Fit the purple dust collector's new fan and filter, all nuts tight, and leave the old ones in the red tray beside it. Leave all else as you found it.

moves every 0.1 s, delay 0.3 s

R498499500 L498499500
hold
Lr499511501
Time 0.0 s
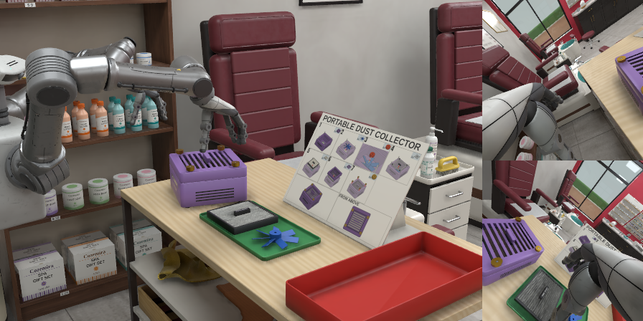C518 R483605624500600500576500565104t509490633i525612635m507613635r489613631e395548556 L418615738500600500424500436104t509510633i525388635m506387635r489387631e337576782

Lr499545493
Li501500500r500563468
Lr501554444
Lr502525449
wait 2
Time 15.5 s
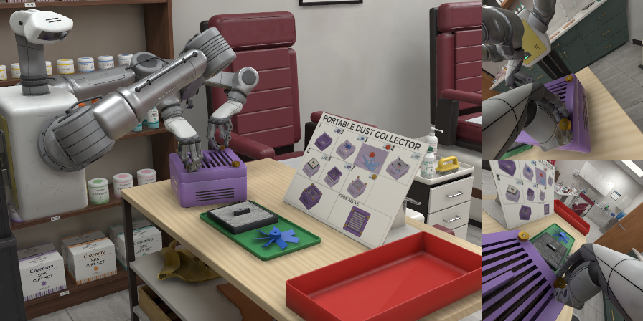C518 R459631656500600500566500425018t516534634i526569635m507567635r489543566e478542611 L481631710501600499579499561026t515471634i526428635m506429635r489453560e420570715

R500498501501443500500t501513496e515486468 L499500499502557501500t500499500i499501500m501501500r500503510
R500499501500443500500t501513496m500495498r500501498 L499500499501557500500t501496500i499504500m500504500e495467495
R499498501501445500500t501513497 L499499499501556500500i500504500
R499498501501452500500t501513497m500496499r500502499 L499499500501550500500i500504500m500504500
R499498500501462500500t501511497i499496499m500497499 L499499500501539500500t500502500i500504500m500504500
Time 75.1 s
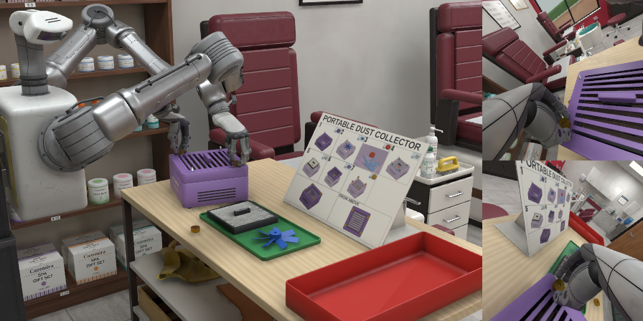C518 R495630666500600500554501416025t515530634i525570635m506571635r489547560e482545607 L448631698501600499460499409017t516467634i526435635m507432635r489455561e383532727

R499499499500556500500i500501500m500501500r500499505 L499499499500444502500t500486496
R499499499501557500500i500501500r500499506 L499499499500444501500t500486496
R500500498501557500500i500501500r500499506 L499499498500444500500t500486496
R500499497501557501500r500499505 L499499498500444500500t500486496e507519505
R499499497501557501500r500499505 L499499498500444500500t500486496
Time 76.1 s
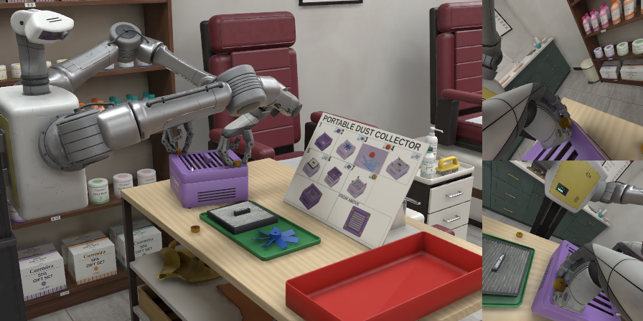C518 R495631666501600499400501494029t515528634i525573635m506573635r489544571e496563594 L448631699500600501599500511017t516466634i526435636m507431635r489453560e403547723

R500498498502518501500t500503499i500498499m500498499 L500498497499483500500t500496499i499502499m500502499
R500499499502494500500t501509498i500497499m500497499r500500498 L500498498499507499500t500499500i500499500m500499500
R501500499501470500500t501514496i499495498m500496497r500500497 L501498498499531499500t500500499
R500499498500453500500t501515496i499494498m500495498r500500497 L501498497500548499500i500499500m500499500e528495481
R499499499500445500500t501513496i499491497m500494497r500500497 L500498498501557500500t500501500m500499500
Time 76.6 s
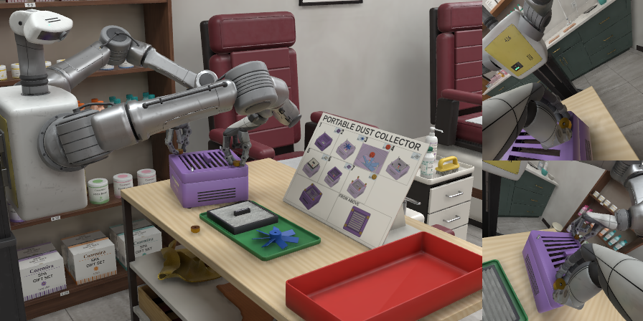C518 R495631666500600499416500554020t515532635i526568636m506568635r489543571e503558574 L448631699499600500574500568018t516467634i526434635m507431635r489453560e393550730

R499499499500443500500t501512496r500500497 L499498499501559500500t500502500i500499499m500497500
R498499498499443499500t501512497m500493498r500500497 L499498499501558500500t499505500i500496499m500495500r500501503e516487483
R498499498499443498500t501512497r500500497 L499498498501558500500t499503500i499494499r500501505
R499499498499443498500t501513496m500494498r500501497 L500497498502558501500i499496500m500498500r500501506
R499499498499443499500t501514496i498493498r500501497e473488532 L500498499502558501500t500501501r500501506e497483493
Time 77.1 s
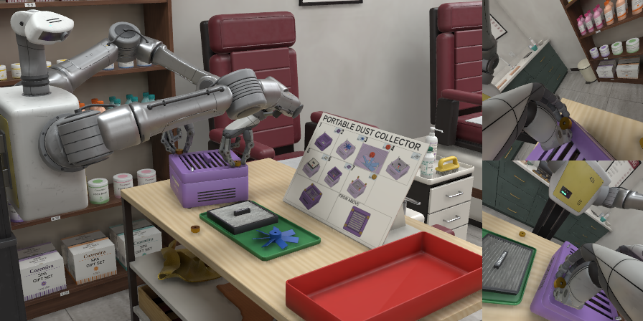C518 R495631666499600501405499469017t516535634i526568635m506568635r489543566e497565595 L448631699501600499599499485023t515469634i526431635m507429635r489453560e403547723

R499499498499443499500t501514496m500495498r500501497 L500498499501558500500m500501500r500501505
R499499498499443498500t501514496r500501498 L499498499501558500500r500502504
R500499498499443498500t501514496 L500498499501558500500e475486509
R500499498500443499500t501514496r500502499 L500497499501559499500
R500499498500443499500t501514496 L500498498501558499500r500500501
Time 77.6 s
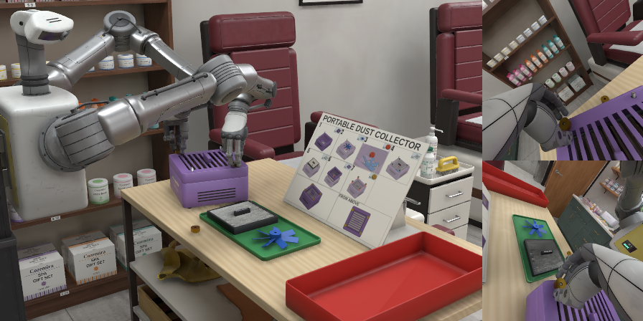C518 R495631666499600501479501402017t516533634i526567635m506566635r489545562e484559611 L448631698500600499537499407030t515472634i525426635m507426635r489455569e401538719

R500499498500443499500t501514496 L500499498501558499500t500497500m500501500e452499521
R501499498500443499500t501514496 L500499499501558499500t501494500i500504500m500505500
R501499498500444499500t501514496e507475473 L500498499501557499500t501494500i500507500
R501499498500450500500t501514496m500496499 L500499500501551499500t501494500i500504500m500505500
R501499498500460500500t500512497i499495499m500497499 L500499500501541499500t500499500i500504500m500501500
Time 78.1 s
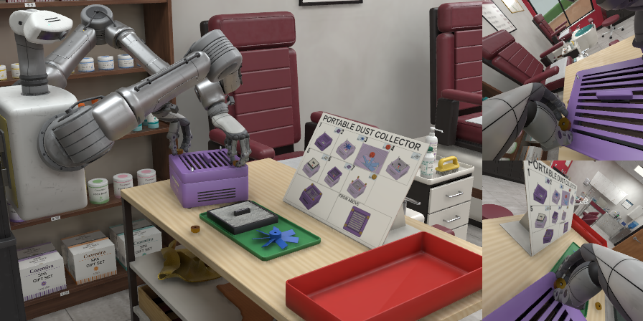C518 R495631666500600500574500433017t516533634i525567635m506566635r489547560e482544608 L448631698499600499438498422028t515471635i525426635m507427635r489456571e382533727

R501498498501482500500t500504499i500498500m500499500 L501499500501519498500t500497499i500501500m500501499
R501498498501506500500t500499500i500500499m500500499 L501499500500495499500t501491497i500503499m500503498r500500498e504499498
R501498498501530500500i500500499m500501500 L500499500500471500500t502485496i499505499m499506498r500500497
R501498498500547500500i500501500 L500499499501454500500t502484495i499505498r500500497
R500499499500555500500t500501499i500502500m500502500 L501499499501445500500t501485495i499506498m500506498r500500497e557493481
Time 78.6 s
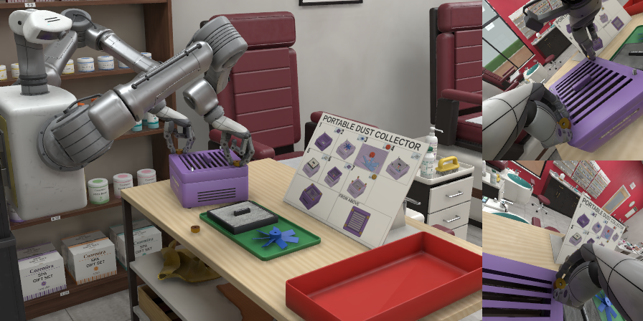C518 R495631666500600500600500490019t516532634i526568636m506566635r489547560e485535595 L448631698500600500404500474021t515468635i526432635m507431635r489456571e362536735

R500500499500557500500t500499500i500503501m500503500 L502499499502443500500t501486496r500500497
R500500499500557500500t500497499i500504500m500504500 L502498499502443501500t501486496m500505498r500500497
R499500499500557500500e498533519 L501498499502444501500t501485496r500500497e550506478
R499500499500557500500 L501498499502444501500t501485496r500499497
R499499499500557500500m500502500r500498504 L500498499501444501500t501485496r500499497
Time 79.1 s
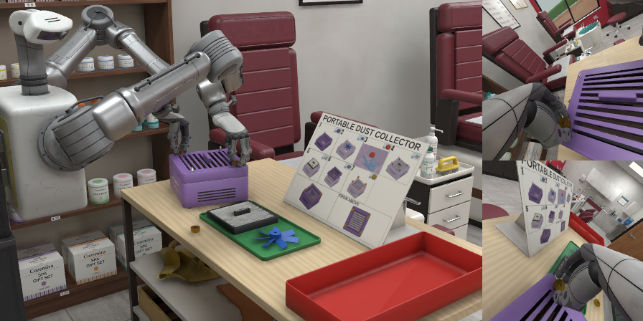C518 R495630665500600500555500416024t515529634i526570635m506569635r489547560e482544608 L448631698501600498460499408018t516467634i526433635m507433635r489456566e383533727

R500500498500557500500t500500501i500501500r500497507 L500499499501443501500t501485496r500499497e527517491
R500500498500557500500r500497507 L500499499501444501500t501486495
R500499498501557501500r500499506 L500499499500444501500t501486495r500499498
R499499498501557501500r500500504e523511472 L500499499500444501500t501486496
R499500498501557500500m501501501r500500503 L499499499500444500500t501487496m500506498r500499499
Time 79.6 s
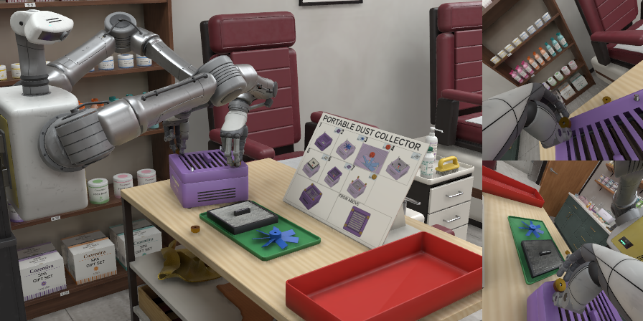C518 R495631666501600500455500411030t515527634i526573635m506573635r489544566e484560612 L448631698501600500559499419018t516466634i526432635m507432635r489455562e402539719

R499500498501557500500t500502500m501500501 L499499499500443500500t500487496e494516512
R500499498501558501500t501506500i500497500m500496500 L499499499500443500500t500487496i498507498
R500498497502557501500i500493501m500494500 L499498499500445500500t500487496
R499499497502551501500t501505500i500496501m500494500 L499499499499451499500t500487496
R499498498502541501500t501505500i500496500m500495500 L499498499499461499500t500489497i499506498m500504498
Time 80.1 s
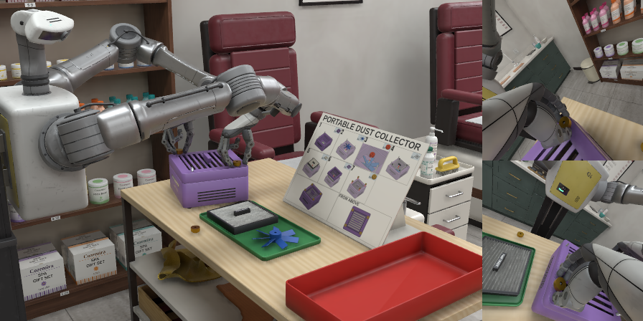C518 R495631666502600499400502494029t515528634i526573635m507573636r489543571e496563595 L448631699500600500599500512017t516466634i526432635m507432635r489454560e403548723

R499498499502518501500t500504499i500498499m500498499 L499498498499483500500t500496499i500502499m500502499
R500499499502494501500t501509497i499496498m500496497r500500498 L499498498499507500500t500499500i500499500m500499500e507499496
R500500499501470501500t501514495i499494498m499493496r500500497 L500498498500531499500t500500499
R500500499500453500500t501514495r500500497 L499497499500548499500i500499500m500498500
R499499499500445500500t501513496i499493498m500492497r500500497 L499498499501556500500t500501500i500499500m500498500
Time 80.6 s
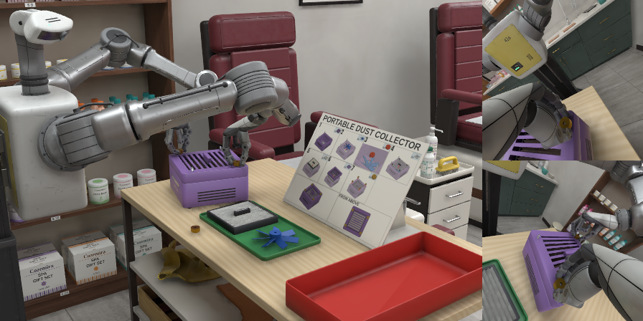C518 R495631666501600499416501554020t516532635i526568635m507569636r489543571e503558574 L448631699499600500574500568019t516467634i526432635m507433634r489454560e393552731

R498499499499443500500t501512497m500492497r500500497 L499498499501558501500t500502500i500498500m500497500e523488479
R498499499499443499500t500512497r500500497 L499498499501558501500t499503500i500497500m500496500
R498498499499443499500t501512496r500500497e469501548 L499498499501558500500m500497500r500500501
R498498499499443499500t501513496r500501497 L499498499501558500500t500502500r500502505
R498499499499443498500t501513496i499495499r500501497 L499498499502558500500t500502500r500501506e497482493
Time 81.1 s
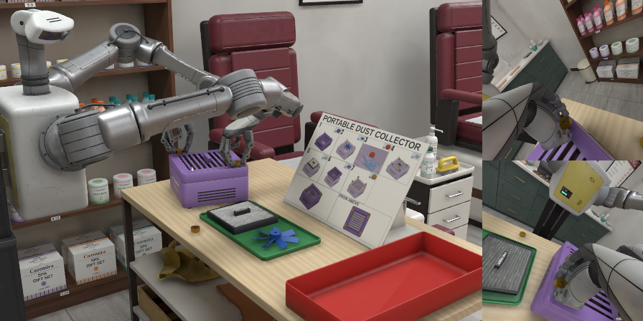C518 R495631666499600501405499469017t516534634i526567635m507569635r489543566e497565595 L448631698501600499599499485024t515469634i526428635m507429635r489454560e403547723

R499499498499443498500t501514496 L499498499502558500500r500501506
R499498498500443498500t500514496r500501498 L500498499501558500500r500501506
R499499498499443499500t500514496 L500498499501557500500r500501505
R500499498499443499500t500514496m500494498r500501499e491469497 L500498499501557500500m500499501e467489513
R500498498500443499500t500514496r500502499 L500498499501558499500
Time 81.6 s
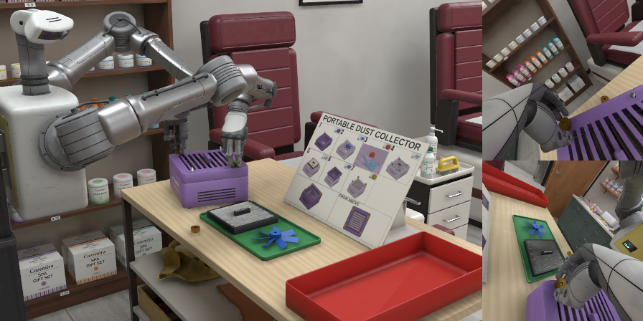C518 R495631666499600501479501402017t516534634i525566635m506568635r489544562e485560612 L448631698500600499536499407029t515472634i526427635m507427635r489455567e401538720

R500498497500443499500t500514496 L500498498501558499500m500501500
R500499498500443499500t500514496 L500499498501558499500t501497501i500503501m500505500e446504522
R501499498500444499500t500514496 L500500499501557499500t501493501i500507501m500506500
R500498497500450500500t500514496 L499499499500550499500t501496500i500504500m500505500
R501499497500459500500t500514496 L499499500500541499500t501495500i500506500m500501500e463508510
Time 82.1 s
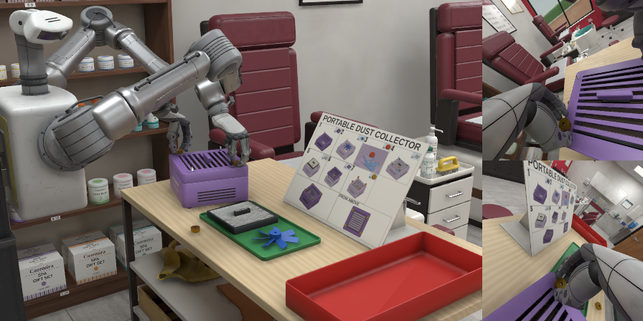C518 R495631666500600500574500433018t516533634i525566635m506568635r489547560e481544608 L448631698499600499437499422029t515472634i526427635m507427635r489456571e382534728

R501499497501475500500t500514496 L501499500500526499500t500497499i500503499m500503499
R501499497501490500500t500514496 Lt501492498i499505499m500505498r500500499
R501499498t500514496 L500499500500502499500t501486496i499506498m500507497r500500497
Rt500514496 Lt501484495
Rt500514496i499496499 Lt501484496i499506498m499507498r500500497
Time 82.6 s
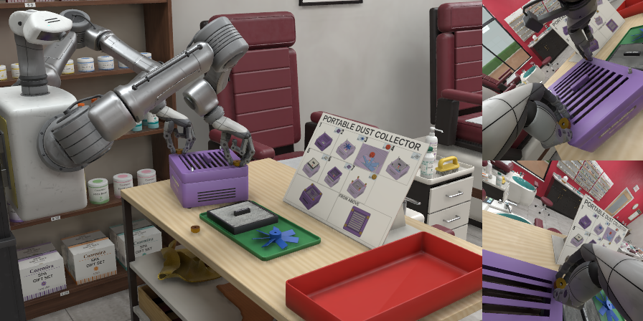C518 R495631666500600500600500497018t516533634i526566635m506568635r489547560e486535594 L448631698499600500402499481019t515468635i526434636m507431636r489456571e361537735

R500499498500500500500t500514496 Lt501485496r500500497
Rt500514496 Lt501485496r500500497
Rt500514496 Lt501485496m500507497r500500497
Rt499514496 Lt501485496r500499497
Rt499513497 Lt501485495r500499497
